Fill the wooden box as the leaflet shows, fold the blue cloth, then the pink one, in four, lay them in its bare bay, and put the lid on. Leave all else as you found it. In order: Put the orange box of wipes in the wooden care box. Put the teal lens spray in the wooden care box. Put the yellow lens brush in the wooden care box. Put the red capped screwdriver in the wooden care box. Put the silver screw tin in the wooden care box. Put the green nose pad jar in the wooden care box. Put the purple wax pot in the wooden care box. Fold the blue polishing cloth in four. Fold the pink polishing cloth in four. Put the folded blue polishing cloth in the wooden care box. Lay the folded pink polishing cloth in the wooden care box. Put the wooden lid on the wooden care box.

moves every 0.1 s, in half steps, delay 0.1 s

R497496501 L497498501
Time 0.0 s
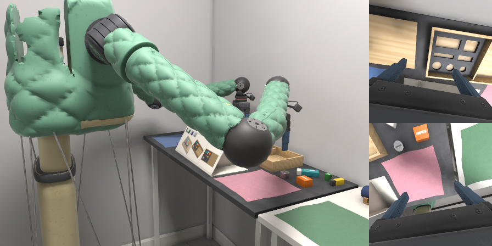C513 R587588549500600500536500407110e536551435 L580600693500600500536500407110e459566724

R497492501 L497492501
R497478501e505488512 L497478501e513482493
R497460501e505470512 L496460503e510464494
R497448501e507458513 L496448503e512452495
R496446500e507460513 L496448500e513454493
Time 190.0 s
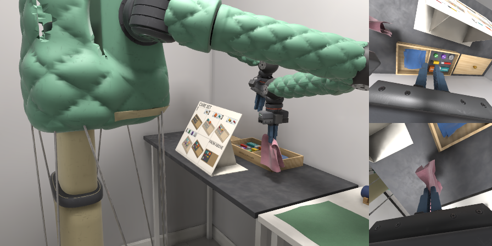C513 R595590578500600500599500514004e613508455 L584562622490597522457476587016e505466694

R555484536500566500500e502510533 L427424509481500492500e412484550
R559482541501568498500e501508539 L421432510479500491500
R554492538500568500500e500518540 L412456509481500492500
R557496537500568500500e499518542 L414478510481500492500
R560502537501568498500e497520544 L425498508484500495500
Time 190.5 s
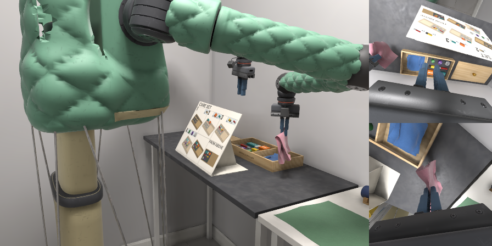C513 R611588588500600500589500454004e613510463 L564548625498600505456495590016e477463708

R558506539501568498500e497522548 L449510505489500498500
R556512535500564500500e495524547 L471512500494500498500
R549512527500554500500e495520544 L488506497
R540512519501546498500e495518537
R524506514501532498500
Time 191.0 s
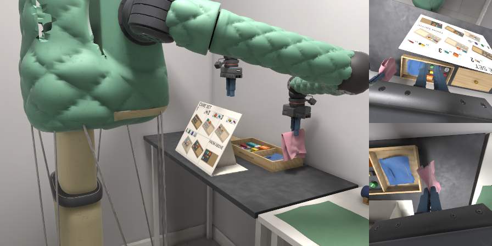C513 R624591597500600500552500414004e613514472 L556551626500600500456500590016e468466711

R514502507501518498500
R505498503501508498500
hold
hold
hold
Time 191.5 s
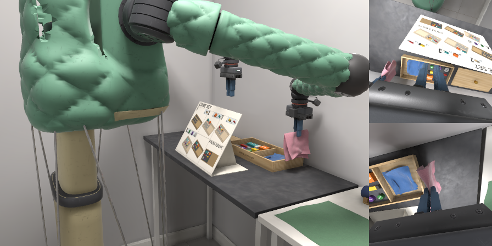C513 R626592599501600500544500410004e612515474 L556551626500600500456500590016e468466711

hold
hold
R501498496 L501498496
R502496494 L500498493
hold
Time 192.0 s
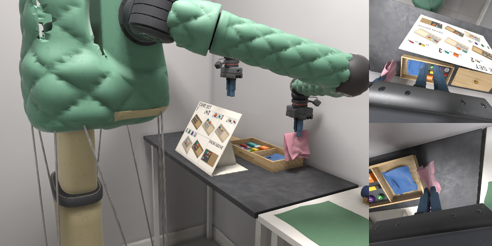C513 R627592598501600500544500410004e612515473 L556551626500600500456500590016e468466711

hold
hold
R496508499
R493522503
R489536509
R486544517497500501500
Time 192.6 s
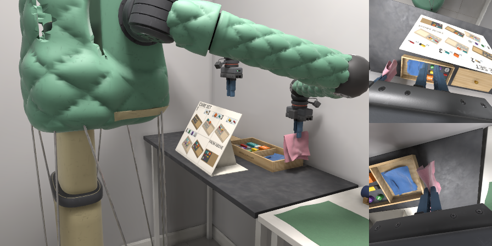C513 R626595599501600500544500410004e612518475 L556551626500600500456500590016e468466711

R479538532494500498500
R474522547492500494500e491512583
R469514558490500493500e489504596
R469514558488500492500
R468518556484500492500
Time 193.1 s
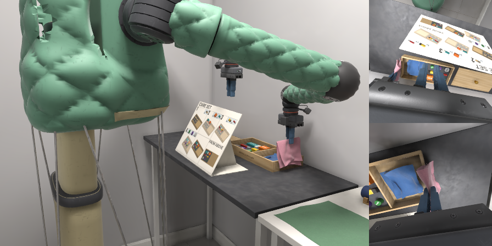C513 R620604611503600493544492411004e609520493 L556551626500600500456500590016e468466711

R470524552482500491500
R473530552481500490500
R472534549479500488500
R472536549477500487500e452512624
R475534546477500487500e446510622
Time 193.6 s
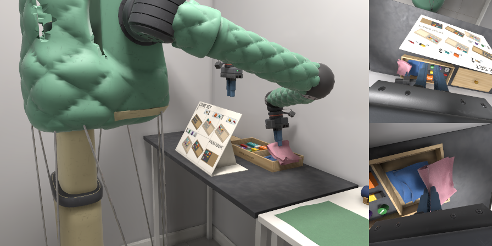C513 R613612625512596475542472414004e601523520 L556551626500600500456500590016e469466711

R477534542477500487500
R479536536477500487500
R482538531477500487500
R485536526479500488500
R487528516484500492500
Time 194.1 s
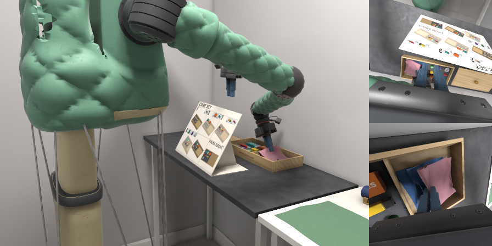C513 R608623636522586455538450422004e585527545 L556551626500600500456500590016e469466711

R492516509492498494500
R496506502497500498500
R498500496498500499500
hold
hold
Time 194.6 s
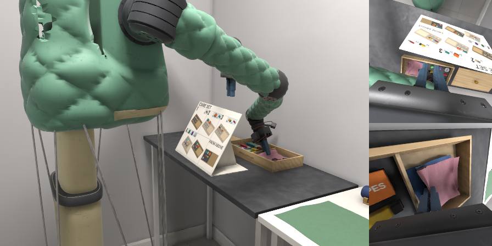C513 R606626638525582449536443426004e581529550 L556551625500600500456500590016e470466711

R498496499
hold
R497496498500500500512
hold
hold
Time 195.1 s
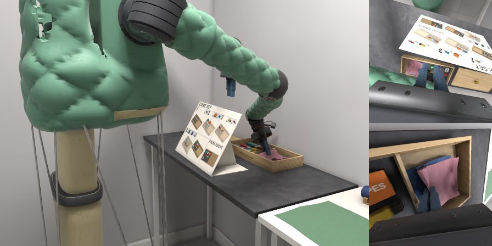C513 R606626639525582449536443426016e581529550 L556551626500600500456500590016e469466711

hold
hold
hold
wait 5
R496488502 L499494504500494500538
R493478507 L499490516500488500500
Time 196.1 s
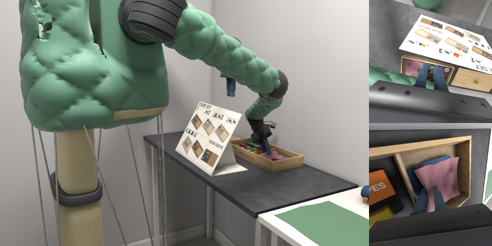C513 R606626639525582449536443426016e581529550 L556551626500600500456500590016e469466711

R488464514 L498484535500476500500
R488454518 L498478554500466500500
R491458513e487482527 L498476573500454500500
R494470506 L499480585502444501500
R497484498 L500488591502440501500e450502510
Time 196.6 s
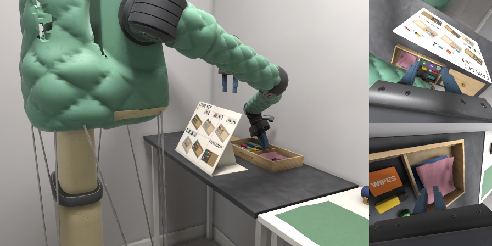C513 R604618643525582449536443426016e582524552 L556547640500600499431500572054e456466714

L500496591500438500500
R501496496 L499506588501438498500
L499518585502440501500
L499530585502438501500e476518503
L499540585502438501500e478518505
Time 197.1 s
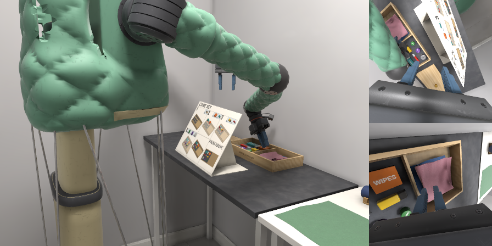C513 R604616643525582449536443426016e582524552 L556549665499600499403500523054e443468716

L498550583503438499500e483524503
L499556578501440498500e492524502
L498564580500438500500
L499560578500438500500
L498566580502438501500
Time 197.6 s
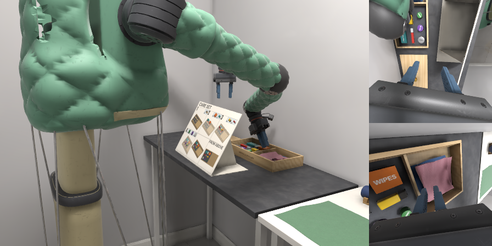C513 R604616643525582449536443426016e582524552 L556564687500600499406499466054e438474717

L499566581503438499500e510526499
L498566583503438499500e516526498
L498562580503440499500e526528498
L499562578500440500500e528528497
L499564578500438500500
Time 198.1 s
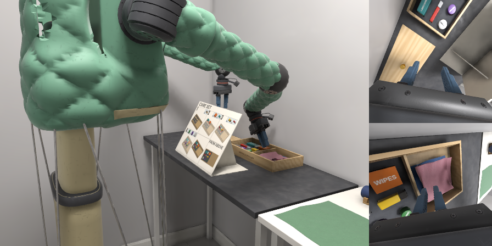C513 R604617643525582449536443426016e582524552 L556583710499600500439499421054e439480717

L499562578501438498500
L498564580503438499500
L496564582503438499500
L499564581503438499500e552540491
L498564580500438500500e555542489
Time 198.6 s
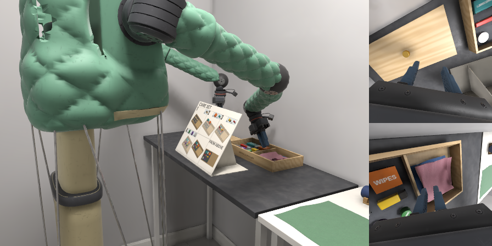C513 R604616643525582449536443426016e582524552 L556601732500600499492499400054e444488716

L500560577500440500500e559546486
L498552565503448499500e555546486
L500540550503460499500e555542486
L500524533501474498500
L498512518501484498500
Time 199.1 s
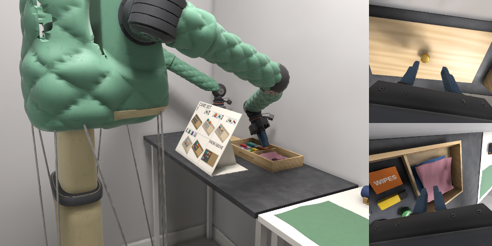C513 R604617643525582449536443426016e583524552 L556616750499600499538499407054e451495714

L497500508
hold
hold
hold
hold
